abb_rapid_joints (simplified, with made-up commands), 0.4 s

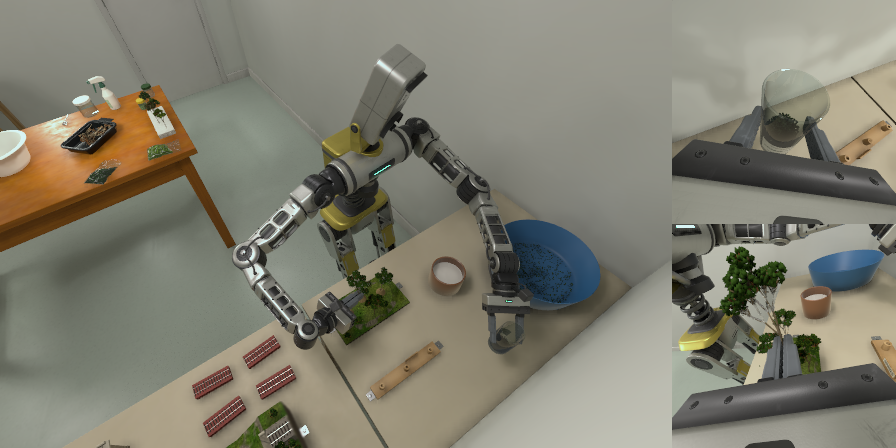R joints 12 78 -19 91 151 -89 84, 349 -311 183, -10 95 -30, 100 10 0, 2. L joints 76 0 -72 42 -110 37 -5, 702 -76 163, 61 -54 -58, -67 -74 -2, 57. Torso joints 444. Base. Camera 696 -593 1095, -52 34 -78, 62 78 -7
T_ROB_R: MoveAbsJ [11.6,77.8,-18.8,90.6,150.5,-89.2,83.6], v10, fine, tool0;
T_ROB_R: g_MoveTo 1.8;
T_ROB_L: MoveAbsJ [76.3,0.3,-71.5,42.4,-109.9,37.3,-4.6], v10, fine, tool0;
T_ROB_L: g_MoveTo 56.9;
Set_torso [443.5];
Set_base [0.0,0.0,0.0];

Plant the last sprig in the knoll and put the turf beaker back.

T_ROB_R: MoveAbsJ [3.6,74.7,-22.2,83.4,148.9,-91.9,70.8], v300, fine, tool0;
T_ROB_R: g_MoveTo 3.7;
T_ROB_L: MoveAbsJ [71.2,-7.7,-76.3,37.2,-124.1,26.6,11.4], v200, fine, tool0;
T_ROB_L: g_MoveTo 53.3;
